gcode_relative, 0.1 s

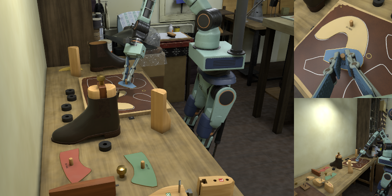R 476 115 104, 34 53 -78, 85 -53 0, 13. Base. Camera 581 1542 658, -13 -90 -42, -99 14 0

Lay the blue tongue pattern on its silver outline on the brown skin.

G91 G1 X-18.1 Y8.4 Z-4.4 A0.0 B-0.4 C1.4 S0.0
